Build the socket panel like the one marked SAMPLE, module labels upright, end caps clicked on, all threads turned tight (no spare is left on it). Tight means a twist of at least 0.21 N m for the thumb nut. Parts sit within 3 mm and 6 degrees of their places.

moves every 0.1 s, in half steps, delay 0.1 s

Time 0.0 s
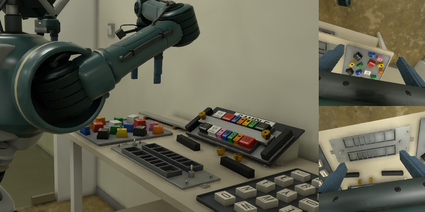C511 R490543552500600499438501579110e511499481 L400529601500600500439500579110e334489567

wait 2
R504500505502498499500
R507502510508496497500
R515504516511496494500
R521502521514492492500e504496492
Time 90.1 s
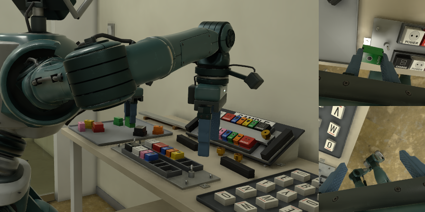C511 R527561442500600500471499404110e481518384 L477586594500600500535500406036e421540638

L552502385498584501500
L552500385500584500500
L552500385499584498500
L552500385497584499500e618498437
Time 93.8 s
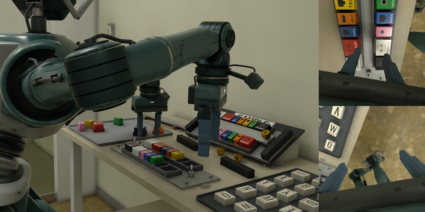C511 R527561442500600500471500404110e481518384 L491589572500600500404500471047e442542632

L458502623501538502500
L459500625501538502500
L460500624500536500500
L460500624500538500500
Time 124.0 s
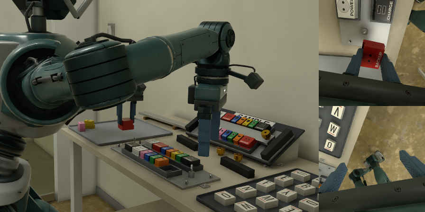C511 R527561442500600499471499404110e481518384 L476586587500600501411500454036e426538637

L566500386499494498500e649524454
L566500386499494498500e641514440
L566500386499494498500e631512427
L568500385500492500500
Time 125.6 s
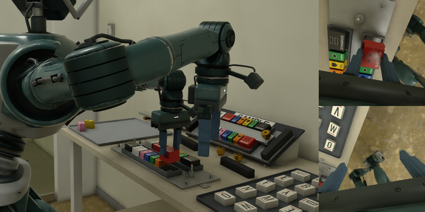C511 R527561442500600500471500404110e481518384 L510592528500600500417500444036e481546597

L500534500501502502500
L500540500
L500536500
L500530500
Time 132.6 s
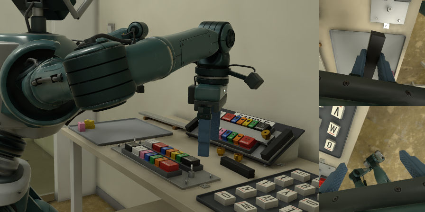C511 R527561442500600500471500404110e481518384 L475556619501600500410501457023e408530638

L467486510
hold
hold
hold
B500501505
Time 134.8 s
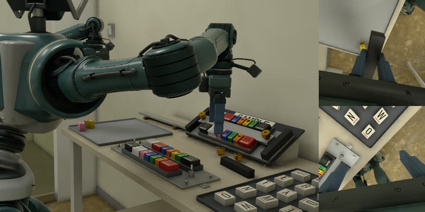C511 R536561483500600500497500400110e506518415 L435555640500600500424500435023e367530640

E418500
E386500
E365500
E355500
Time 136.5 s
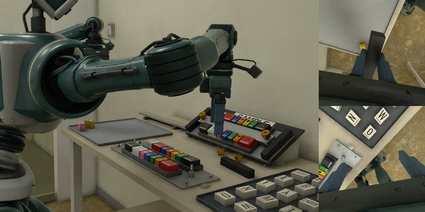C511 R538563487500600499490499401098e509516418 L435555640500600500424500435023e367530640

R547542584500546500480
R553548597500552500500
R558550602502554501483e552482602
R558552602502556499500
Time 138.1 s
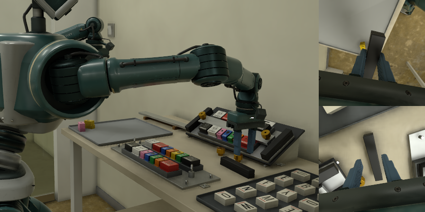C511 R567595538500600500412500452040e529522476 L435555640500600500424500435023e367530640

R499520502
R498536501
R498546501
R498544501
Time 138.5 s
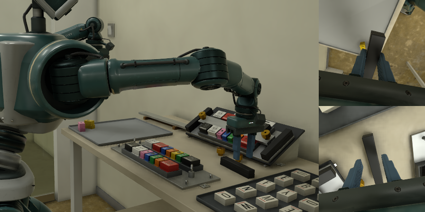C511 R566601539500600500412500452040e529525477 L435555640500600500424500435023e367530640

R498542501
R500534500
R500522500
hold
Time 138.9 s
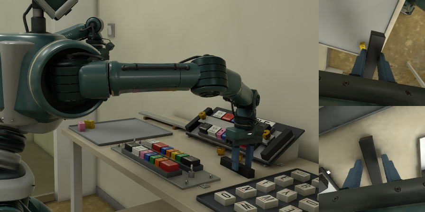C511 R566608539500600500412500452040e529529478 L435555640500600500424500435023e367530640

hold
R501500498500500500473
hold
hold
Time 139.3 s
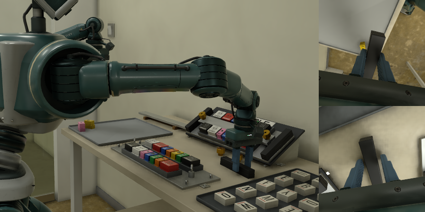C511 R566608539500600500412500452027e529529478 L435555640500600500424500435023e367530640

hold
hold
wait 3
R500476500
R500448500 L502502499500498500500
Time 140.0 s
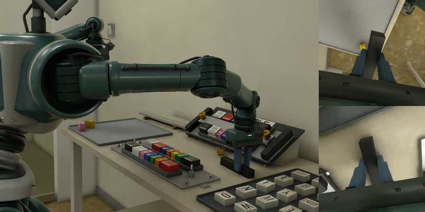C511 R566608538500600500412500452023e529528477 L435555640500600500424500435023e367530640

R499420502500498500500 L514510487500486500500
R492412498500490500500e496452484 L531522471500472500500
R477422485500462500500e495452465 L553538453502452501500
R459446469500434500500e497462447 L568550438502436501500
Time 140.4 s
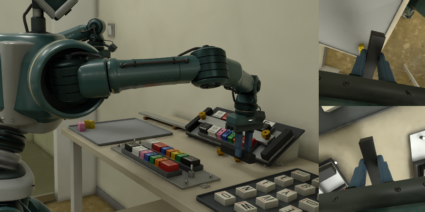C511 R565592538500600500415500447023e529519473 L440558636500600500434500425023e372530642

R447474462500414500500 L579558429502426499500
R443492461500408500500 L584560426501422498500
R440500462499406502500 L584564424501420498500
R442500463499406502500 L584562424501420498500
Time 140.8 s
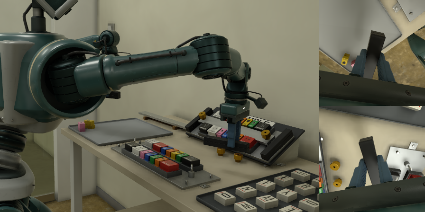C511 R554587531500600500460500408023e528516460 L456570622499600500480500402023e390534646

R443500461500406500500 L584562424501420498500
R443502461500406500500e490498449 L582562426501422498500
R444512463498412499500 L573562436502430499500
R451524467498422499500 L561560449502442499500e574526482
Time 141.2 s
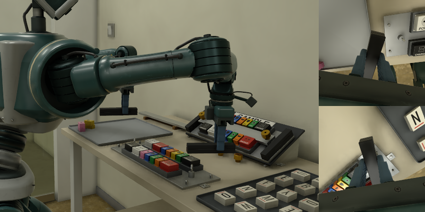C511 R542588523500600500526500404023e526517450 L473583607500600500535500406023e412540644

R467534478500448500500 L539558467500462500500e546520486
R484536489500474500500 L517548484500480500500e519516493
R495524496499490502500 L506530495e503516497
Le498508499
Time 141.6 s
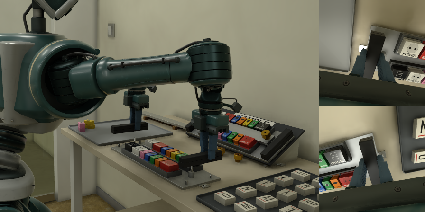C511 R536594519500600500556500417023e526520447 L480594601499600500556500417023e418544642

R500500500
hold
R500502500 L498502501
R498514499501500498500 L499516502498500499500
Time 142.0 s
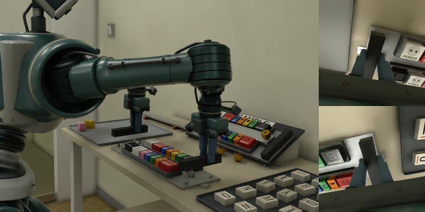C511 R536595518500600500556500417023e526520447 L480595601500600500556500417023e418544642

R496530499 L499534502
R496538499 L499538502
R498536501 L500532500
R498532499 L500528500
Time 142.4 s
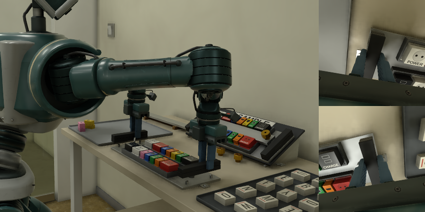C511 R536601518500600500557500418023e526522448 L480602601500600499556500417023e417547641

R498526499 L500524500
R500522500 L500514500
R498524499 L499508502
R498514499
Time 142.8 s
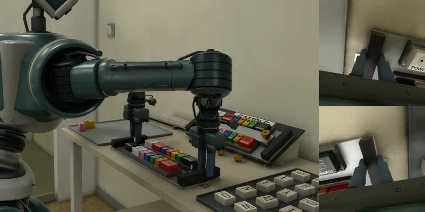C511 R536606518501600500557500418023e527524448 L480605601500600499556499417023e417549641

hold
hold
R496508499500500500511 L499500502500500500511
hold
R498508499
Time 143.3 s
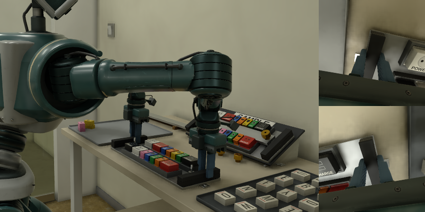C511 R535607518500600499557499418029e527525449 L480605601500600499557499418029e416549641

hold
R500490500 L499492498
R499474498 L497480497
R491464493 L491472493
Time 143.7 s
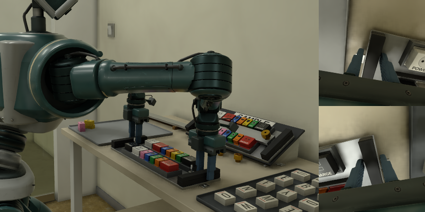C511 R535606518500600500557500418034e527524448 L480604601500600499556499417034e416548641

R483466487 L481472486
R477478485500500500497 L476478483500500500497
R479488486e493490481 L479488486
R486496490e496492493 L488496492
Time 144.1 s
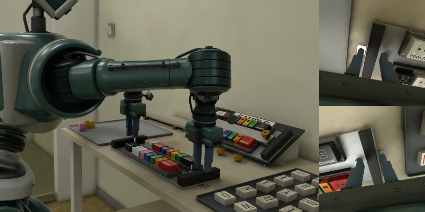C511 R532600516501600500557500417031e525522444 L476599598500600499556499417031e415547642

L495500496
hold
hold
R500500500500500500481 L500500500500500500481
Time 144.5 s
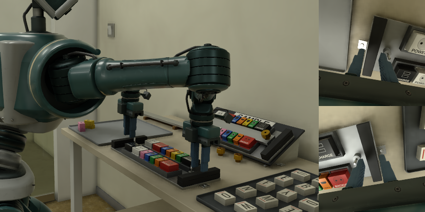C511 R531600515501600500557500417031e525521444 L475599598500600499557499418031e414546642

hold
hold
hold
R500506500 L500506500
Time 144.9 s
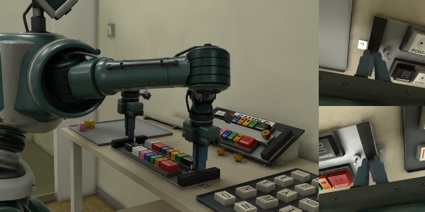C511 R531600515501600500557500418012e525521443 L475599598500600499557499418012e414546642

R500518500 L500518500
R500528500 L500528500
R502530501 L500530500
R500530500 L500532500
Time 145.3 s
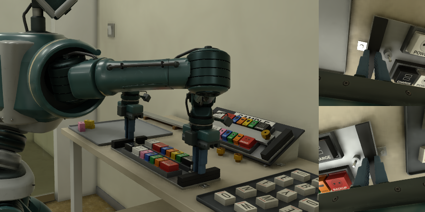C511 R531602515501600500557500418012e525522444 L475601598501600500557499418012e414547642

hold
R500530500
hold
hold
R500514500 L500518500
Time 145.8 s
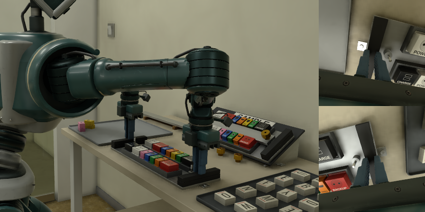C511 R531602515501600500557499418012e525523444 L475601598501600500557499418012e414548642

R499498502500500500506 L500502500499500504506
R503488503500500500500 L503492503
R509480507500500500520 L509486505500500500522
R516484511 L516486511
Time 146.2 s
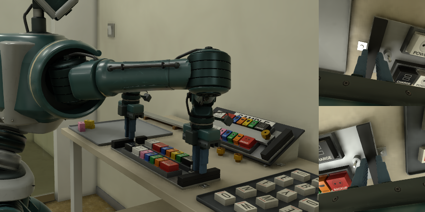C511 R531600515501600500557499418027e525522444 L476599598500600499557500418027e415547642

R521496514 L521496514
R519514514 L521512514
R516526511 L518526511
R509532507 L509532507
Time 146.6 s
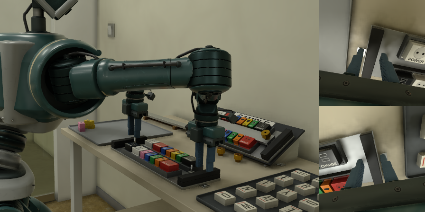C511 R535602518501600499557499417034e526523448 L480601601500600499557499418034e417548641

R503528503 L501528502
R500518500 L500516500
L500506500500500500500
hold
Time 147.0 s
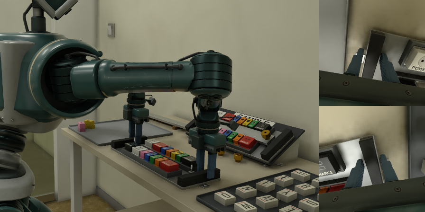C511 R536606518501600500557499418034e527525449 L480605601500600499557499418034e417549641

R500500500500500500479 L500500500500500500479
L500500500
hold
hold
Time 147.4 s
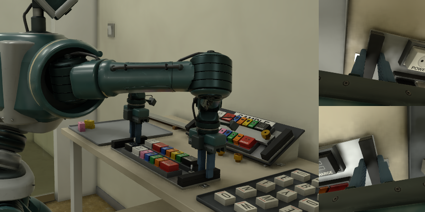C511 R536606518501600499557499418023e527525449 L480605601500600499557499418023e417549641

hold
hold
R500498500 L500498500
R500496500 L500496500
hold
hold
R500496500500500500511 L499496502500500500511
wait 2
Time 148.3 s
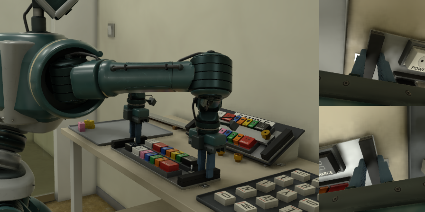C511 R536605518501600500557499418033e527524448 L480604601500600499557499418032e416549641

R500502500
R500486500e498486499 L501488498
R498458499 L501464498e505478504
R499426498 L500434500
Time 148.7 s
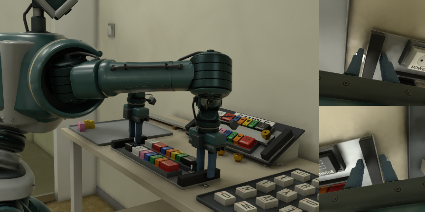C511 R536603518501600500557499418034e526522448 L480603601500600499557499418034e417547641

R500404492 L499412502
R500396473 L502400501
R497400445 L502398501
R495414415 L501410498
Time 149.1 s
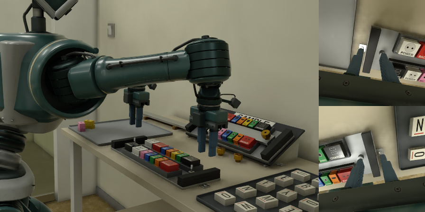C511 R536584515501600500556499417034e522515439 L480584601500600499556499417034e418539642

R497430393 L500432500502500501500
R496440382 L500458500
R496444378
R497444379 L500496500
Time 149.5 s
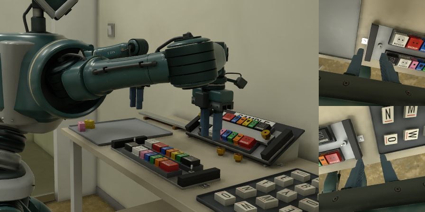C511 R535569493501600500556500417034e510519419 L480572601500600500556500417034e420535642

R497446380499500502500
R496454397
R497466422
R499480452
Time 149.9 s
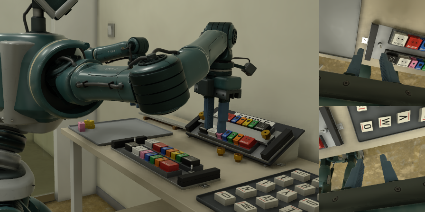C511 R534559470500600501557501418034e498526407 L480571601500600500556500417034e420535642

R500490479
hold
hold
R502502501
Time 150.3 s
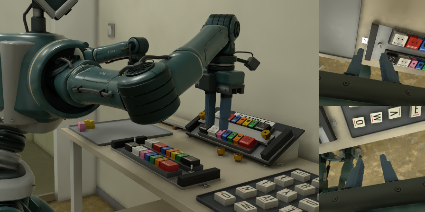C511 R534556466500600500557500418034e497527406 L480572601500600500556500417034e420535642

B500501496
B498503486
B497507472
B495511457
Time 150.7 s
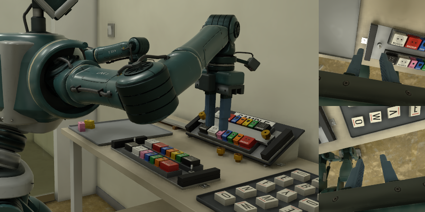C511 R532557464500600500554500416034e492527404 L482572600500600500554500416034e424535642

B495514444
B494516434
B493518427
B492519424
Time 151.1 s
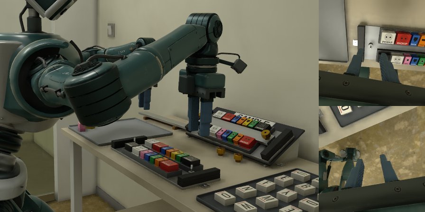C511 R518557449500600500540500408034e466527396 L490572591500600500540500408034e442535643

B493519424
B493518428
B494516434
B495513444
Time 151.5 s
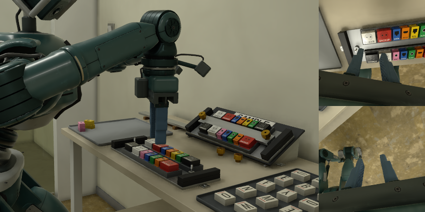C511 R496557433500600500519500402034e434527392 L499572579500600500519500402034e462535639

B496511456
B497507471
B498503486
hold
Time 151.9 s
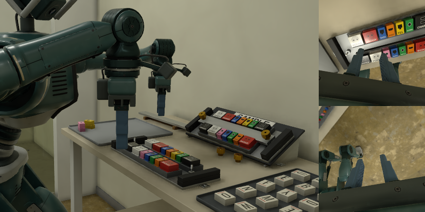C511 R483557427500600500508500400034e420527393 L503572571500600500508500400034e471535636

hold
hold
hold
hold
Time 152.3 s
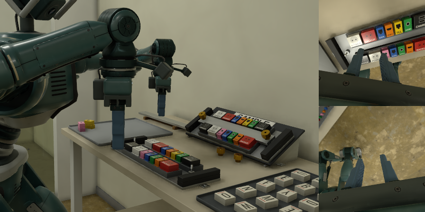C511 R483557427500600500508500400034e420527393 L503572571500600500508500400034e471535636

E505500
E524500
E554500
E590500
E619500
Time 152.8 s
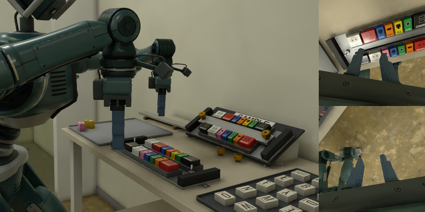C511 R483557427500600500508500400034e420527393 L503572571500600500508500400034e471535636

E638500
E642500
E631500
E606500
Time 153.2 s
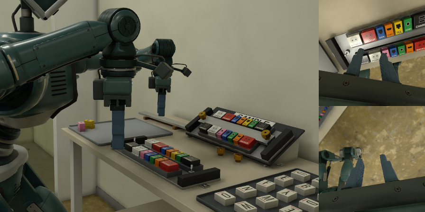C511 R483557427500600500508500400034e420527393 L503572571500600500508500400034e471535636

E570500
hold
hold
hold
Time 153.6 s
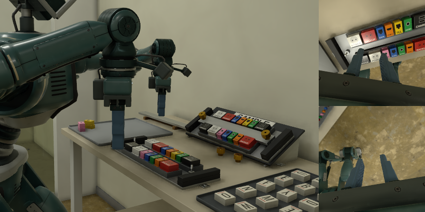C511 R483557427500600500508500400034e420527393 L503572571500600500508500400034e471535636

hold
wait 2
Re500500500 L501504525500506500500e482486519
L502508554500512500504e462480541
L503510588500520500500
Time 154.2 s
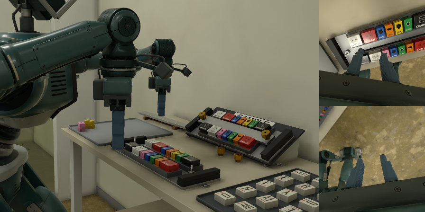C511 R483557427500600500508500400034e420527393 L503572574500600500505500400034e467533640

L503514609499526501504
L502516622499528501500
L502516624500528500503
L505516624500528500500
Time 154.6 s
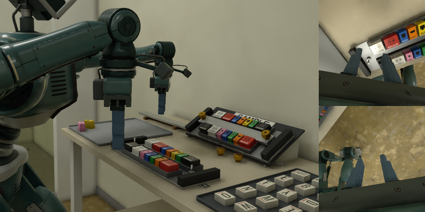C511 R483557427500600500508500400034e420527393 L503575596500600499487499401044e452534652

L505516624500530500503
L504516626500530500500
L504516626501530501500
L505518624501530501500
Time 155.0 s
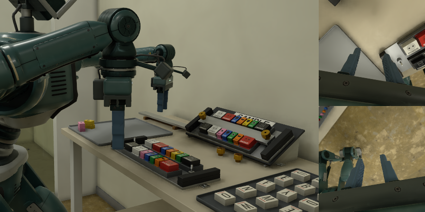C511 R483557427500600500508500400034e420527393 L504578622500600499467499406047e438534658

L505518624500530500505
L504516626500530500500
L504516626500530500503
L503516623500530500500
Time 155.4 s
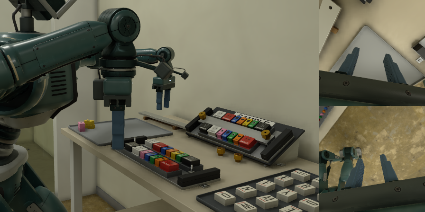C511 R483557427500600500508500400034e420527393 L505582649499600500448499414055e432534660

L503516623500530500503
L505516624501530499500
L506516623501530499500e525498496
L506520614500528500500
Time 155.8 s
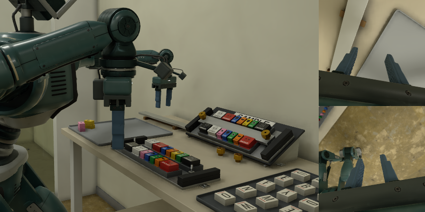C511 R483557427500600500508500400034e420527393 L506585675500600500432500427058e433534660

L505524600500524500500
L504536566500516500500
L503540532501510499503
L503528508
